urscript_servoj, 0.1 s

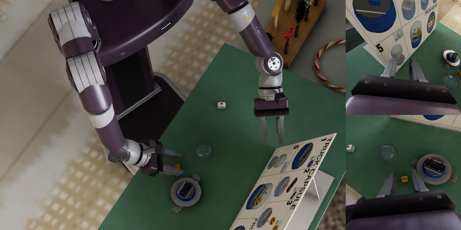R joints 18 38 41 86 90 44 21, 498 -164 32, 39 61 -69, 84 -54 0, 42. L joints 0 22 82 26 -96 -28 -106, 644 84 114, 65 -47 -60, -58 -81 0, 34. Torso joints 745. Camera 1112 -473 1614, -42 22 -88, 60 80 -8
servoj([0.3065, 0.6698, 0.7086, 1.4952, 1.5703, 0.7753, 0.3673]) # right
rq_move(141) # right
servoj([-0.0012, 0.3853, 1.4229, 0.4505, -1.6765, -0.4877, -1.8531]) # left
rq_move(163) # left
set_torso([0.745])

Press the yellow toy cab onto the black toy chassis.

servoj([0.3018, 0.6901, 0.7188, 1.4755, 1.5916, 0.7728, 0.3480]) # right
servoj([-0.0011, 0.3843, 1.4241, 0.4505, -1.6759, -0.4882, -1.8539]) # left
